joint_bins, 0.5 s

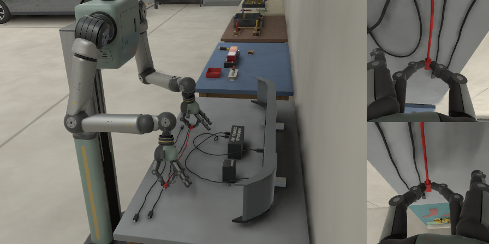R joints -16 19 4 113 -8 -97 10, 375 -403 61, 3 -34 -94, 100 0 3, 6, tips 0 -12 143, 23 89 140, 0 12 146, -23 90 139. L joints 0 14 -40 110 3 -108 37, 369 111 61, 1 20 -98, -100 -1 -1, 6, tips 0 12 143, 23 -90 140, 0 -12 146, -23 -90 140. Torso joints 939. Base. Camera 754 -1608 896, -22 88 -42, 97 22 -4

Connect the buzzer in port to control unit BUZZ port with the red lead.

128 127 130 133 128 123 125 0 128 128 128 128 123 131 128 128 128 128 128 128 122 125 138 137 130 128 117 0 128 128 128 128 130 129 128 128 128 128 130 129 128 128 128 128
